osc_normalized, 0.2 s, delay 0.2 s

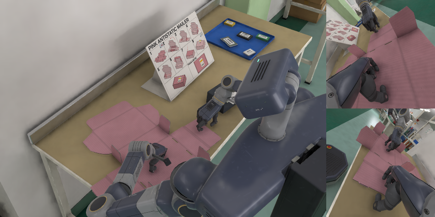R 471 -277 8, 1 8 -100, 8 99 9, 29, tips 16 17 107, 16 77 107, 6 44 75, -10 40 66, -21 39 60. L 460 17 -1, 1 0 -100, -36 93 0, 29, tips 16 -16 107, 16 -77 107, 6 -44 74, -10 -40 66, -22 -39 59. Base. Camera -273 619 1241, 55 -47 -69, -64 -76 1

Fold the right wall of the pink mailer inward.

[0.001, 0.034, -0.043, 0.000, 0.000, 0.000, 0.40, 0.000, 0.000, 0.000, 0.000, 0.000, 0.000, 0.000, 0.000, 0.000, 0.000, 0.000, 0.000, 0.000, 0.000, 0.000, 0.000, 0.000, 0.000, 0.000, 0.000, 0.000, 0.37, 0.000, 0.000, 0.000, 0.000, -0.008, 0.003, 0.000, 0.000, 0.000, 0.000, 0.000, 0.000, 0.000, 0.000, 0.000, 0.000, 0.000, 0.000]
